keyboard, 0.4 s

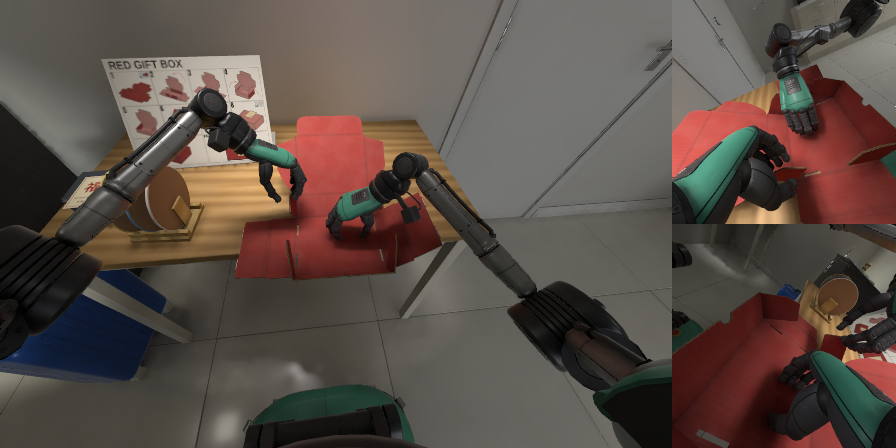R 47 468 351, 0 100 1, -100 0 -5, 46, tips 15 16 125, 21 74 125, 4 79 125, -13 78 122, -28 80 109. L -110 385 399, 7 98 -21, -95 0 -30, 25, tips 15 -29 124, 21 -68 125, 4 -69 125, -12 -69 122, -28 -71 109. Base. Camera 1246, 2 77 63, 100 -2 0

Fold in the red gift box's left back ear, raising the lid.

R> x15 index 0 2 0 L> f22 w4 k10 e5 l1 z4 middle 0 1 -1
